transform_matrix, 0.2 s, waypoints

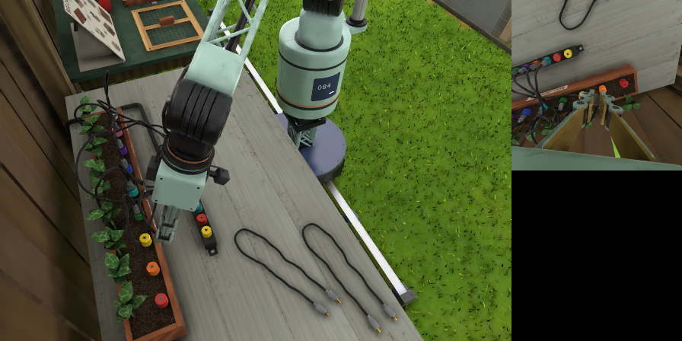R 713 -786 214, -3 -34 -94, 90 -42 12, 13. Camera 1154 -759 930, -57 24 -79, 40 92 0
matrix: 0.441 0.897 -0.032 0.713 0.839 -0.425 -0.341 -0.786 -0.319 0.124 -0.940 0.214; gripper: 0.013

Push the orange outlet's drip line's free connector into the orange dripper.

matrix: 0.358 0.917 -0.173 0.728 0.763 -0.394 -0.513 -0.806 -0.539 0.052 -0.841 0.199; gripper: 0.000
